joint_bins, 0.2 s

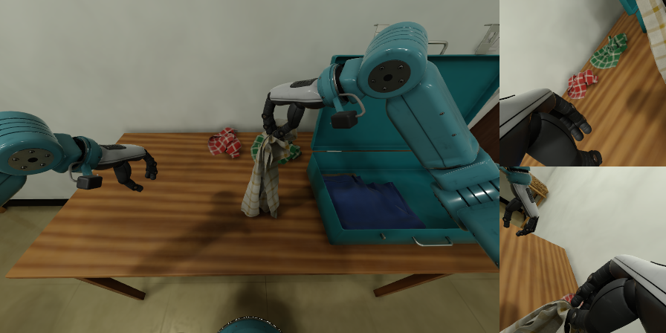R joints 75 31 -41 116 66 -81 18, 495 -55 352, 16 20 -97, 61 75 26, 0, tips 15 37 123, 21 54 124, 4 51 125. L joints 41 61 -22 131 61 -84 29, 447 270 232, 0 0 -100, -94 33 0, 26, tips 15 -26 124, 21 -67 125, 4 -68 125. Torso joints 285. Base. Head 0 46. Camera 158 0 582, 70 0 -72, 0 -100 0

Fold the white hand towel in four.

128 128 128 128 128 128 128 0 128 128 128 128 128 128 128 128 128 128 128 128 128 128 128 128 68 128 128 128 128 128 128 128 128 128 128 128 128 128 128 128
